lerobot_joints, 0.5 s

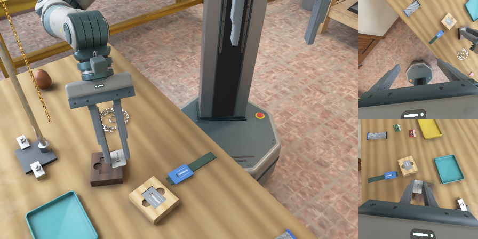R joints 38 50 -30 104 55 -78 19, 692 -371 65, 51 17 -84, 23 -97 -6, 29. L joints 104 6 -86 82 103 -97 77, 599 -64 290, 0 0 -100, 0 -100 0, 128. Torso joints 738. Camera 1134 -249 616, -70 2 -71, 2 100 0
{"right_j1.pos": 37.8, "right_j2.pos": 50.3, "right_j3.pos": -30.0, "right_j4.pos": 104.3, "right_j5.pos": 54.7, "right_j6.pos": -78.3, "right_j7.pos": 19.3, "right_grip.pos": 23, "left_j1.pos": 104.3, "left_j2.pos": 6.4, "left_j3.pos": -86.2, "left_j4.pos": 81.6, "left_j5.pos": 103.3, "left_j6.pos": -97.3, "left_j7.pos": 76.6, "left_grip.pos": 100, "t1.pos": 737.6}

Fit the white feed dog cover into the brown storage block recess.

{"right_j1.pos": 34.2, "right_j2.pos": 51.9, "right_j3.pos": -28.4, "right_j4.pos": 104.2, "right_j5.pos": 51.5, "right_j6.pos": -75.9, "right_j7.pos": 23.7, "right_grip.pos": 19, "left_j1.pos": 104.3, "left_j2.pos": 6.4, "left_j3.pos": -86.2, "left_j4.pos": 81.6, "left_j5.pos": 103.2, "left_j6.pos": -97.3, "left_j7.pos": 76.5, "left_grip.pos": 100, "t1.pos": 737.6}
